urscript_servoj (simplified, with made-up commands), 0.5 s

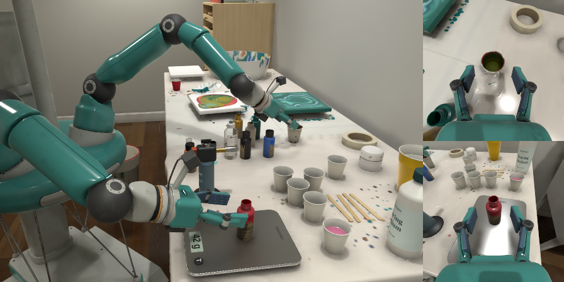R joints 1 66 53 65 46 71, 757 -14 94, 47 82 -34, 87 -50 0, 64. L joints 16 40 85 -95 47 -70, 621 526 80, 37 70 -62, 88 -47 0, 71. Torso joints 400. Camera 1044 -456 473, -55 73 -41, 80 60 -1
right: servoj([0.0133, 1.1527, 0.9207, 1.1347, 0.8084, 1.2423])
right: rq_move(85)
left: servoj([0.2879, 0.6979, 1.4844, -1.6599, 0.8187, -1.2237])
left: rq_move(67)
set_torso([0.400])

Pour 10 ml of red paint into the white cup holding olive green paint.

right: servoj([-0.0103, 1.3116, 0.7340, 1.1148, 0.8008, 1.2888])
left: servoj([0.3412, 0.8255, 1.3285, -1.6480, 0.8064, -1.2434])
